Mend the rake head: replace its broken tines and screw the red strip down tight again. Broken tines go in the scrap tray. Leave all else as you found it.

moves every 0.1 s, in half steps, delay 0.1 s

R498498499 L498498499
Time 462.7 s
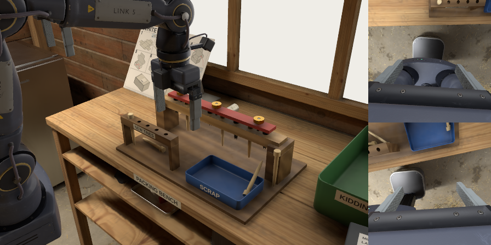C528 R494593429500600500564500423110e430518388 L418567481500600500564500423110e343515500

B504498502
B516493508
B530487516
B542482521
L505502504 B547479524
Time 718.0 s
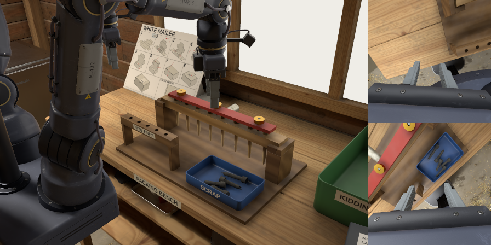C528 R516596457501600501508501400060e461517404 L440598534500600500539500408040e366519518

R498498499500500500500
hold
hold
hold
hold
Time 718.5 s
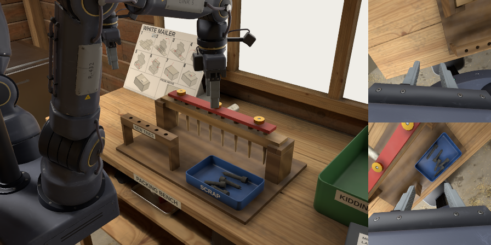C528 R516595456501600500509500400060e461517404 L440598534500600500539500408040e366519518

hold
hold
hold
hold
hold
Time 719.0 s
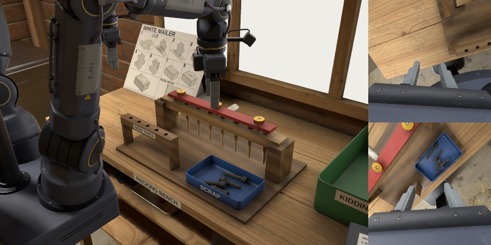C528 R516595456501600500509500400060e461517404 L440598534500600500539500408040e366519518

hold
hold
hold
hold
hold
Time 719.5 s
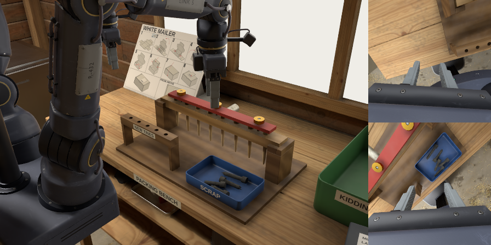C528 R516595456501600500509500400060e461517404 L440598534500600500539500408040e366519518

done
